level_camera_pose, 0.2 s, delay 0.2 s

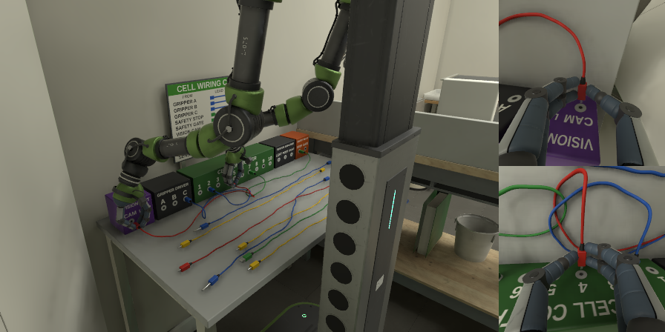R -74 550 1175, -10 99 -5, -60 -10 -79, 8, tips 0 -13 144, 12 12 146, -12 12 146. L -364 549 879, 4 99 10, -71 10 -70, 8, tips 0 14 144, 12 -12 146, -12 -12 146. Base. Camera 1397, -1 38 93, 100 2 0
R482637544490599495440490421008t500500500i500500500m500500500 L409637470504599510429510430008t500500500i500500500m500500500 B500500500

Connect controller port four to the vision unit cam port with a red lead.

R478637547489599495439490421000t500507498i500495498m500495498 L405637473504599511429510430000t500492497i500508497m500505499
